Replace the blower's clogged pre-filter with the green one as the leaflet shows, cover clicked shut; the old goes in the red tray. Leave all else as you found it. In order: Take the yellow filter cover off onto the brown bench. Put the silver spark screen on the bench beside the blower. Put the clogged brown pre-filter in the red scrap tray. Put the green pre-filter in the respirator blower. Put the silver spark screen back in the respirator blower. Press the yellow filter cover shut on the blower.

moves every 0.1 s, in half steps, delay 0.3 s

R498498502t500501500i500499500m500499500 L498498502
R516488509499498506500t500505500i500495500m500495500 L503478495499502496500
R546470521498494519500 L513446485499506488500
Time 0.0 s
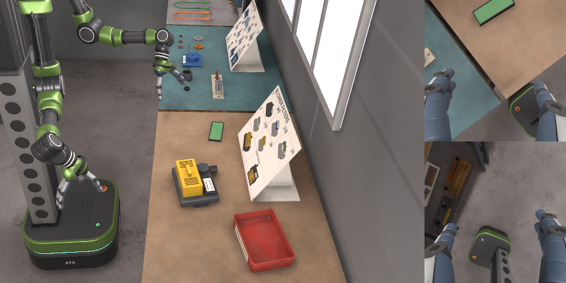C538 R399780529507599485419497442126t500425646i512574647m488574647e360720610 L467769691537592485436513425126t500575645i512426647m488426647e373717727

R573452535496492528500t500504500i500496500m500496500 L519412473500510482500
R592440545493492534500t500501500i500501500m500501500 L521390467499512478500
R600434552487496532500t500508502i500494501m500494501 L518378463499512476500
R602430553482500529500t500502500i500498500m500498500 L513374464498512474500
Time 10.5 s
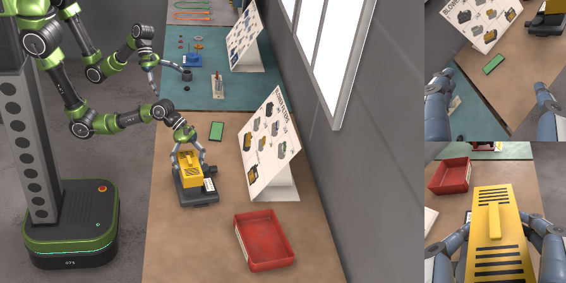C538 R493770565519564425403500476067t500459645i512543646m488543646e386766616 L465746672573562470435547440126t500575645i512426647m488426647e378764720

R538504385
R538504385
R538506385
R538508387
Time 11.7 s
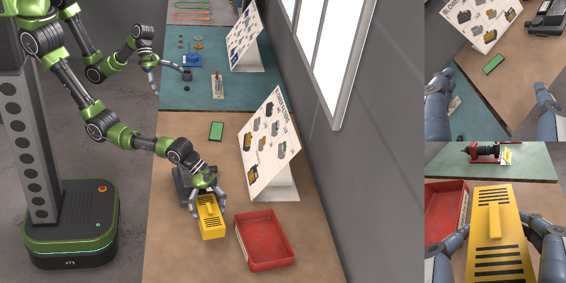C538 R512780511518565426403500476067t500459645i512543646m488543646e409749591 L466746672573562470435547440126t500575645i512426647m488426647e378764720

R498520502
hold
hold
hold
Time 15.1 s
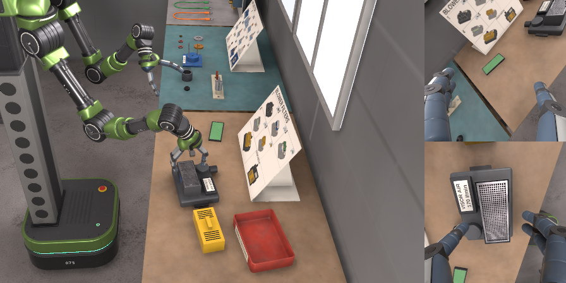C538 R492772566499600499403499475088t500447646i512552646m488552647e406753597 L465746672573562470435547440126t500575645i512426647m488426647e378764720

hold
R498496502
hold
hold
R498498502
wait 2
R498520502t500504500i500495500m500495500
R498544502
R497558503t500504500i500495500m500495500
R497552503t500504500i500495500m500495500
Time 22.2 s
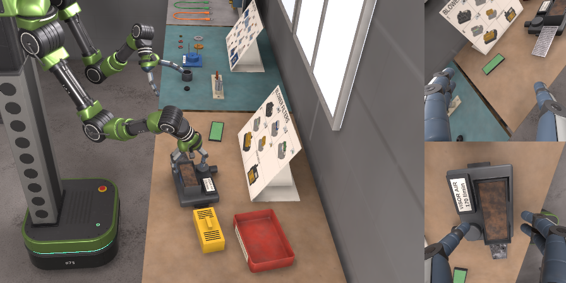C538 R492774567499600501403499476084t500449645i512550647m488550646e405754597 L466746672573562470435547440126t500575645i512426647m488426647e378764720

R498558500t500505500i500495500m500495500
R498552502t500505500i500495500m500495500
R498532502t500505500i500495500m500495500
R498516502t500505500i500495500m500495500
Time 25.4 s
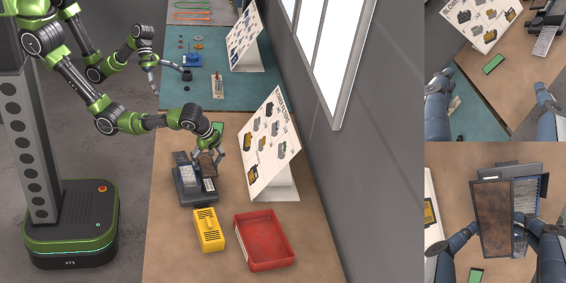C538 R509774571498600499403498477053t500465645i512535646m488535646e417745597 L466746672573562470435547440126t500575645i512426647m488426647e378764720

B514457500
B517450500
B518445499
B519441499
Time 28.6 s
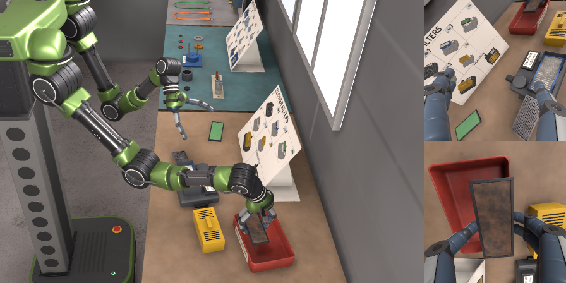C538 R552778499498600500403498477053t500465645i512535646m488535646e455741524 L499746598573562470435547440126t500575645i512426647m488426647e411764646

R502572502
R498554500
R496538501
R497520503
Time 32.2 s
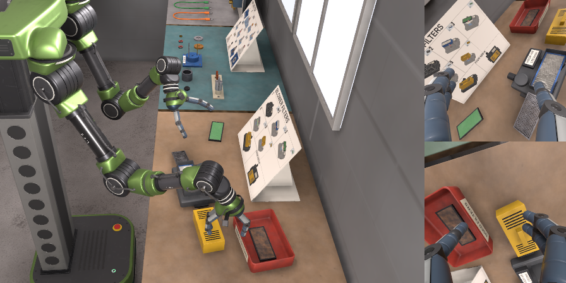C538 R526775492499600500401499511090t500445645i512553647m488553647e438754528 L498746602573562470435547440126t500575645i512426647m488426647e411764650

B502547501
B502551500
B502556500
B502560501
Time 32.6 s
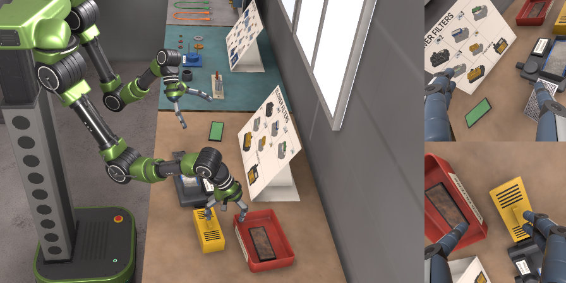C538 R525774508499600500401499511090t500445645i512553647m488553647e437754542 L497746619573562470435547440126t500575645i512426647m488426647e410764664

B502564501
B503567500
B503570500
B503572501
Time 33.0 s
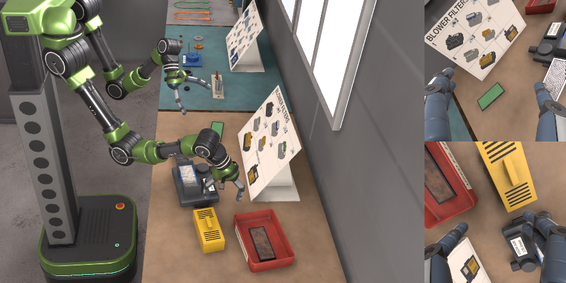C538 R524774533499600500401499511090t500445645i512553647m488553647e436754566 L496746643573562470435547440126t500575645i512426647m488426647e408764688

B502574501
B502575500
B503575500
B503574501
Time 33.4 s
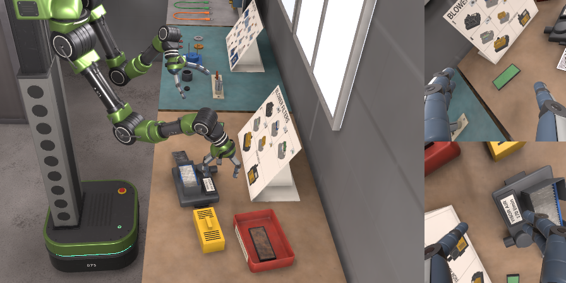C538 R522774563499600500401499511090t500445645i512553647m488553647e434754595 L494747674573562471435547440126t500575645i512426647m488426647e406764717

B503573501
B503571500
B503569500
B502567501
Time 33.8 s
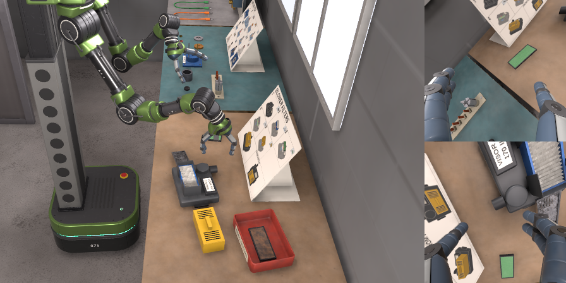C538 R520774595499600500401499511090t500445645i512553647m488553647e432754627 L491746706573562471436547439126t500575645i512426647m488426647e404764749

B502564501
B502560500
B502555500
B502551501
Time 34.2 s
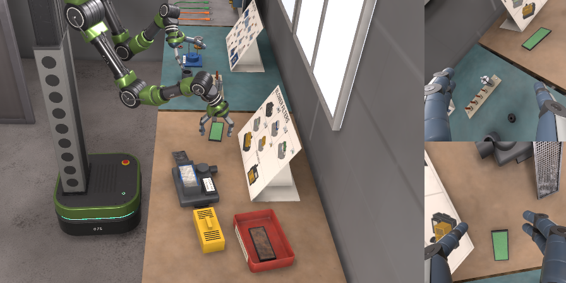C538 R518774625499600500401499511090t500445645i512553647m488553647e430754657 L489746735573562471436547439126t500575645i512426647m488426647e402764779

B502545501
B502540500
B501534500
B501528500
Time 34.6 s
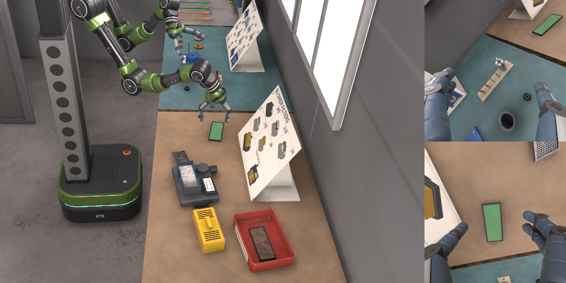C538 R516774648499600499401499510090t500445645i512553647m488553647e428754681 L488746759573562471436547439126t500575645i512426647m488426647e400764803

B501521500
B500515500
B500509500
hold
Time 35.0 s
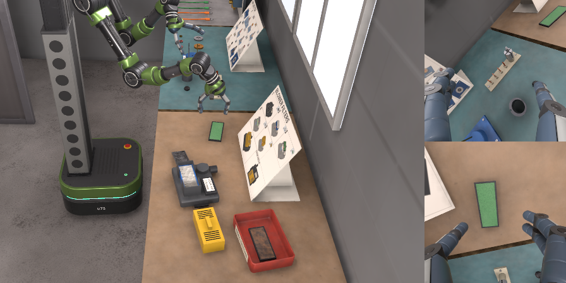C538 R515774662499600499401499510090t500445645i512553647m488553647e427754696 L487746772573562471436547439126t500575645i512426647m488426647e399764818

hold
hold
hold
hold
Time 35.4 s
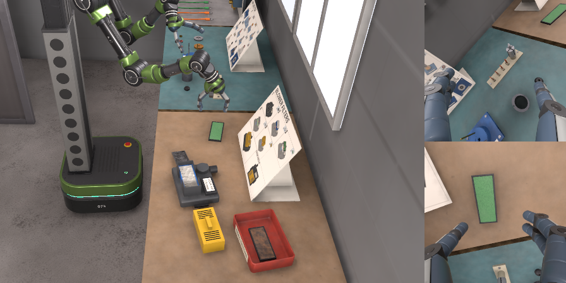C538 R515774665499600499401499510090t500445645i512553647m488553647e427754701 L486746775573562471436547439126t500575645i512426647m488426647e399764822

hold
R517504484
R536516467
R537546465500502500500
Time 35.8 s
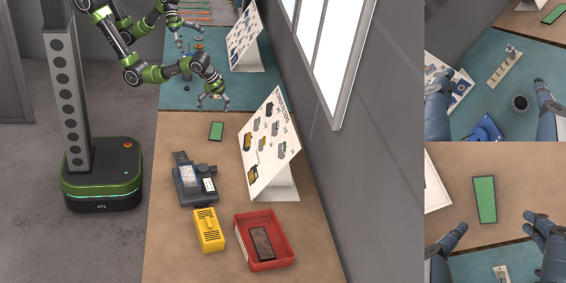C538 R515774665499600500401499510090t500445645i512553647m488553647e427754700 L486746775573562471436547439126t500575645i512426647m488426647e399764822

R524576478
R508584492500502498500
R502572500
R498542502
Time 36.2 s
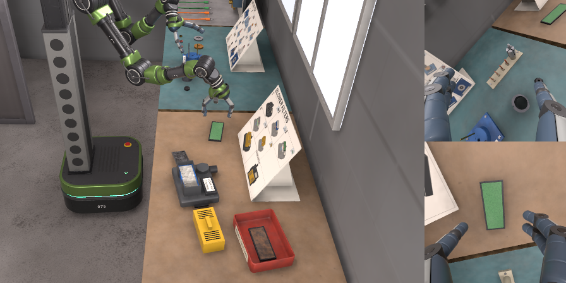C538 R520780660498600500401498511091t500445645i512553647m488553647e430751698 L486747775573562471436547439126t500575645i512426647m488426647e399764822

hold
R496504501
hold
hold
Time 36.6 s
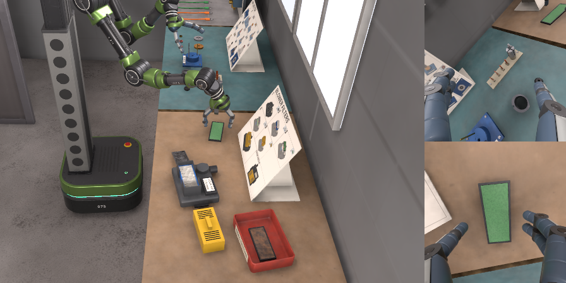C538 R521791659499600500401499512091t500445645i512553647m488553647e428752699 L486746775573562471436547439126t500575645i512426647m488426647e399764822

R495516505t500505500i500496500m500496500
R492536510t500506500i500495500m500495500
R492546510
R495540505t500506500i500495500m500495500
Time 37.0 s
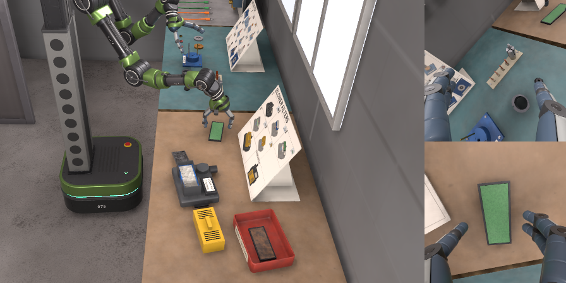C538 R521792659499600500401499512090t500445645i512553647m488553647e428753699 L486746775573562471436547439126t500575645i512426647m488426647e399764822

R498526502t500506500i500495500m500495500
Rt500506500i500495500m500495500
Rt500506500i500495500m500495500
R496504501i500495500m500495500
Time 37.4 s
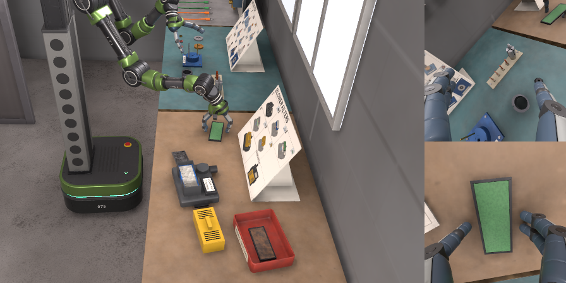C538 R520799660499600500401499512078t500452645i512548647m488547647e426754700 L486746775573562471436547439126t500575645i512426647m488426647e399764822

Rt500506500i500495500m500495500
Ri500495500m500495500
Rt500505500i500495500m500495500
Rt500505500i500495500m500495500
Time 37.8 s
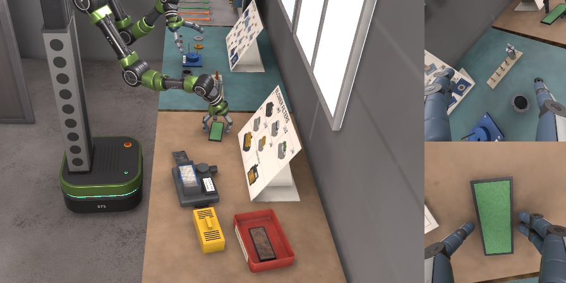C538 R521800660499600500401499512070t500457645i512544646m488545646e426754700 L486746775573562471436547439126t500575645i512426647m488426647e399764822

Rt500505500i500495500m500495500
Rt500505500i500495500m500495500
Rt500505500i500495500m500495500
Ri500495500m500495500
Rt500505500i500495500m500495500
Rt500500501m500495500
Rt500501500i500499500m500499500
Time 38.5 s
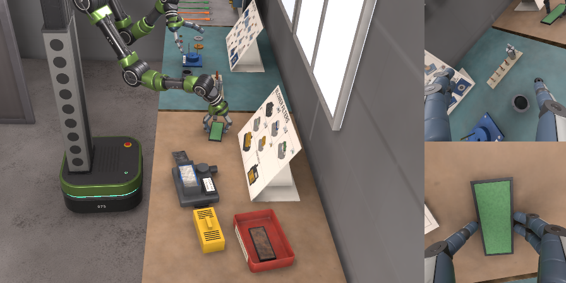C538 R521800660499600500401499512057t500463645i512538646m488538646e426754700 L486746775573562471436547439126t500575645i512426647m488426647e399764822

Rt500505500i500497500m500497500
Rt500506499i500496500m500497500
R497502503t500507499m500496500
R497492503i500495500
R497476503m500495500
R497450503502494500500
R497426503502486500500
R495410503500474500500
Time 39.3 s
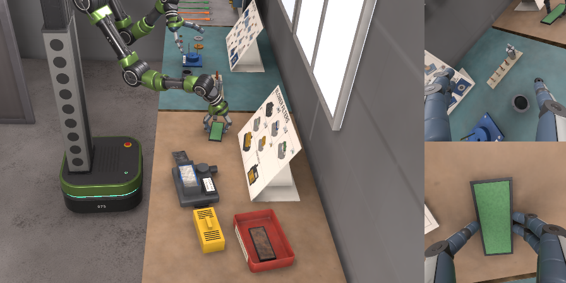C538 R520799660499600500401499512054t500465645i512536647m488536647e426754700 L486747775573562471436547439126t500575645i512426647m488426647e399764822

R493404506500462500500
R485406516500456500500
R474416528502456500500
R464442541502468500500
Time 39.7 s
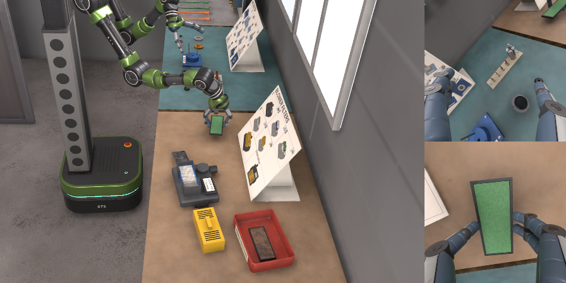C538 R520789660499600500400499504054t500465645i512536647m488536647e427753699 L486746775573562471436547439126t500575645i512426647m488426647e399764822

R459470544
R469492534500494502500
R484498518500498502500
hold
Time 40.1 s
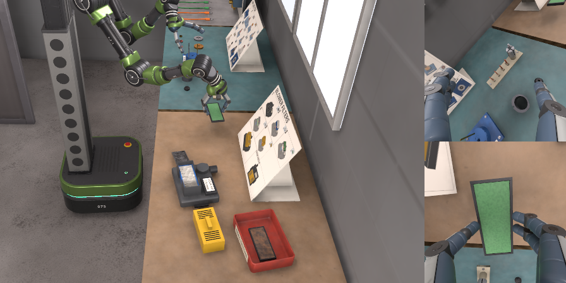C538 R517774664500600500402500479054t500465645i512536647m488536647e428752697 L486746775573562471436547439126t500575645i512426647m488426647e399764822

hold
hold
hold
B499496500
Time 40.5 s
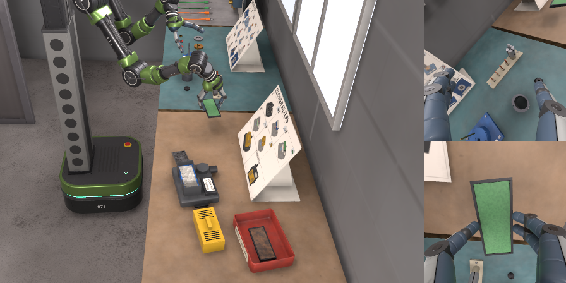C538 R513773668499600500403499476054t500465645i512536647m488536647e426754699 L486746775573562471436547439126t500575645i512426647m488426647e399764822

B496488500
B493479500
B491471500
R496502493502500500500 B489463500
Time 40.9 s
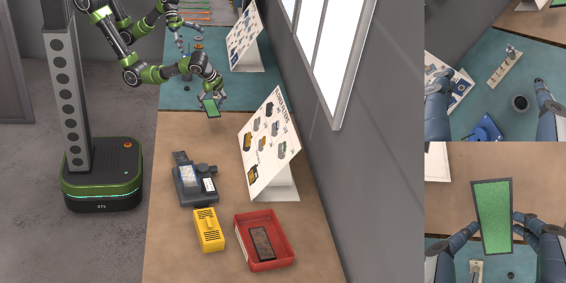C538 R513773668499600500403499476054t500465645i512536647m488536647e426754699 L486746775573562471436547439126t500575645i512426647m488426647e399764822

B486456500
B484450500
B483445500
B482440501
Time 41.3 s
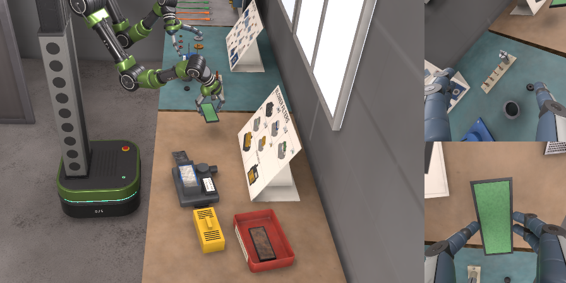C538 R511773656499600500403499476054t500465645i512536647m488536647e424754687 L484746763573562471436547439126t500575645i512426647m488426647e396764810

B481437501
B480436500
B480436500
R497496503 B480436500
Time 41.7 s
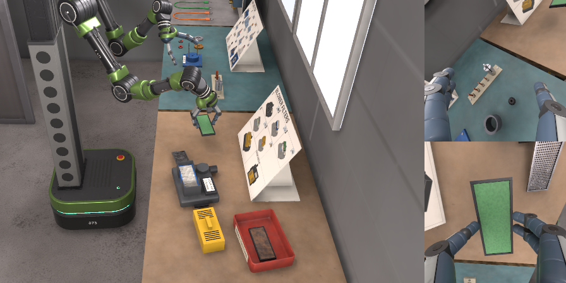C538 R506773633499600501403499476054t500465645i512536647m488536647e419754663 L479746739573562471436547439126t500575645i512426647m488426647e392764786

B481438500
B482441500
B483445500
B484450500
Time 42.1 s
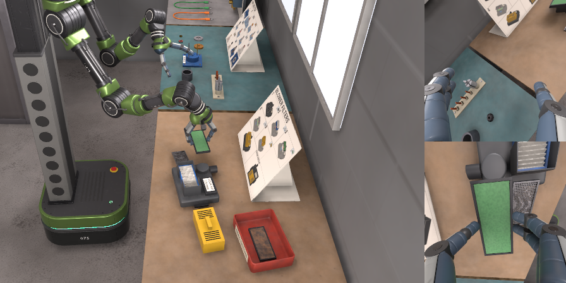C538 R501774604499600501403499476054t500465645i512536647m488536647e414754635 L474746711573562471436547439126t500575645i512426647m488426647e386764758

B486457500
B489464500
B491471500
B494479500
